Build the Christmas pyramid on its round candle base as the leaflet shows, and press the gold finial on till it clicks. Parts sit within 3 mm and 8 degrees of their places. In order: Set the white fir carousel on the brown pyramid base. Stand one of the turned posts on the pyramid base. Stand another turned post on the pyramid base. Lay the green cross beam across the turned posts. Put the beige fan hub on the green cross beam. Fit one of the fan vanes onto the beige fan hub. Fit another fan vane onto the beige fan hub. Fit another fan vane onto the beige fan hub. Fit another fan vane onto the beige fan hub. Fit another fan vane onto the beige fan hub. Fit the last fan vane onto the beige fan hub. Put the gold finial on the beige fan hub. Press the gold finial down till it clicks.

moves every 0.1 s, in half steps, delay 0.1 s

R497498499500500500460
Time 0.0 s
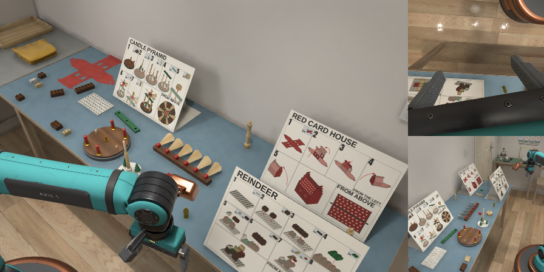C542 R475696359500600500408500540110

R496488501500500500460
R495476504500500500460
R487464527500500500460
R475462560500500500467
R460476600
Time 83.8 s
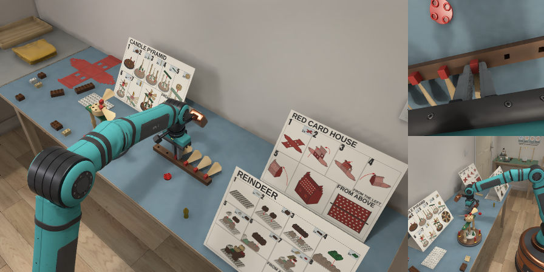C542 R474761507500600500423500564012

R440378515502452499500
R414372521500428500500
R393374525500408500500
R379376527500398500500
R375378529502392499500
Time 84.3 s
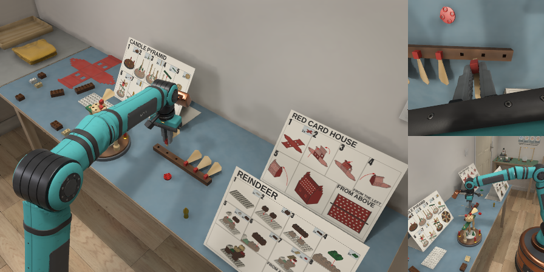C542 R463740510501600500407501536012

R371378530502392499500
R371378530503390501500
R371380530503390501500
R367384531503388501500
R363392530503384501500
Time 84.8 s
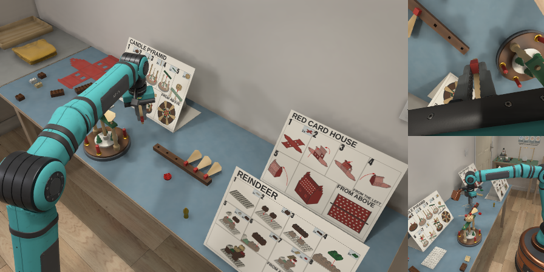C542 R438717516501600502406502465012

R357410532501380502500
R353434533501376502500
R349464534501372502500
R351492534501374502500
R365522530501386502500
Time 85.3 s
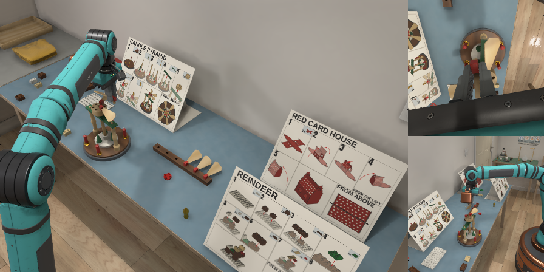C542 R411701523499600503460502408012

R388544524501404504500
R424552518499434504500
R457550509499462503500
R482534503
R494518500
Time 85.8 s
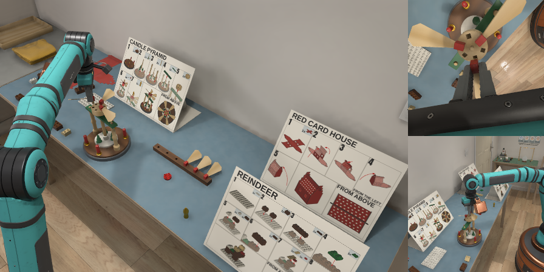C542 R391708529496600501519502402012

hold
hold
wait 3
R503496495
R505496494
hold
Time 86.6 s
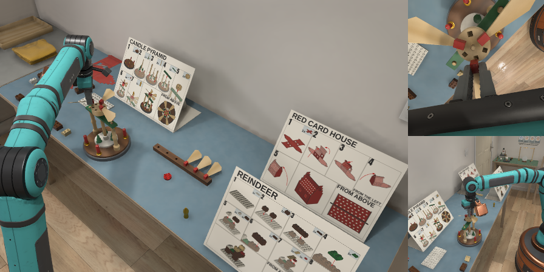C542 R390711529496600501522502402012

hold
hold
R501502496501500497500
R501508496
R501512496503500497500
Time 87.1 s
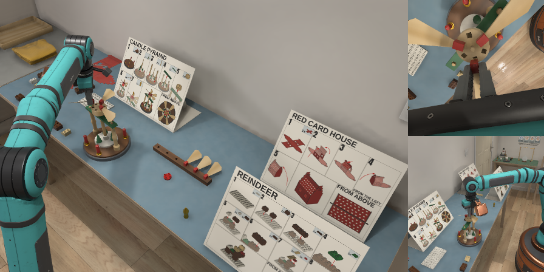C542 R390711528497600501522502402012

R501514497501500497500
R501510497
hold
hold
hold
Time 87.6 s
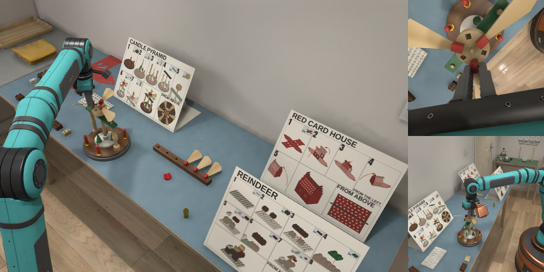C542 R390713528498600502522502402012

R502498499
R502492499
R502486499
R501482497
hold
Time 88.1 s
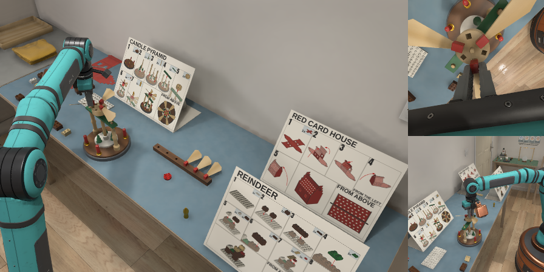C542 R391712528498600502522502402012

hold
hold
hold
R499502498502498499500
R499506496504498499500
R499512496
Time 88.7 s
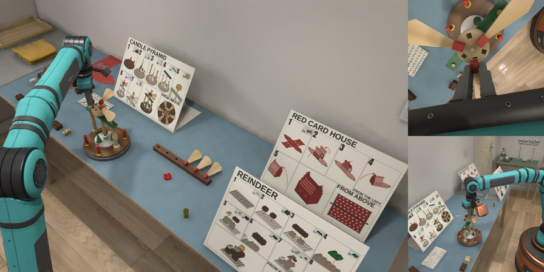C542 R390711528498600502522502403012

R499514496
hold
hold
R501500497
hold
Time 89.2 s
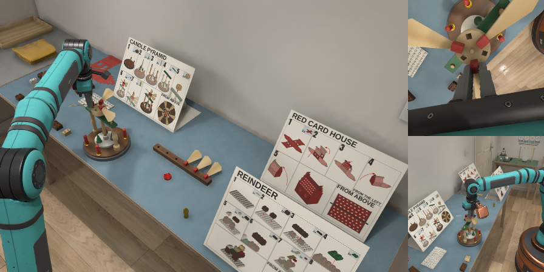C542 R390713528499600503523504403012

hold
R501502497
R501506497
R501510497
R501512497
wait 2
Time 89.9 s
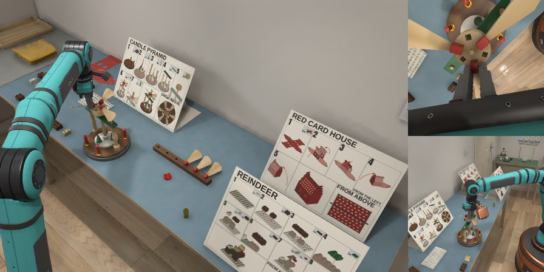C542 R390715528499600503523504403012

hold
R501498497501500502510
R501498497501500502504
hold
hold
